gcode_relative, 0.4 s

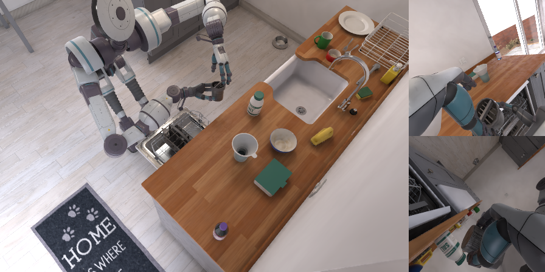R 600 304 820, 87 46 16, -42 87 -24, 62, tips 22 15 153, 30 97 154, 6 98 154. L 580 330 945, 25 -19 -95, -92 25 -29, 119, tips 21 14 152, 30 -128 154, 6 -130 155. Base. Camera 1261 -491 2147, -33 36 -87, 67 74 5

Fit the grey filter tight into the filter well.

T1 G91 G1 X-0.6 Y1.1 Z0.0 A-0.1 B0.1 C0.3 S47.3
T2 G91 G1 X0.6 Y-0.5 Z0.3 A0.1 B0.0 C-0.2 S119.0
